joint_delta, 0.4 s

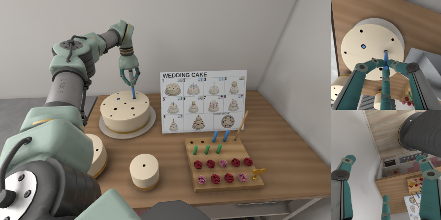R joints -17 130 28 110 -83 99 94, 385 -351 358, 0 0 -100, 0 100 0, 142, tips 0 -82 147, 71 41 147, -71 41 147. L joints 107 62 -112 45 -115 110 -54, 488 645 200, 0 0 -100, 100 0 0, 8, tips 0 13 146, 10 -5 146, -10 -6 146. Torso joints 361. Base. Head 42 40. Camera 88 58 606, 57 51 -64, 67 -74 0

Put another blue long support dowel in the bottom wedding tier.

L444509524513525445533492t500488494i486509491m515508490 E499500
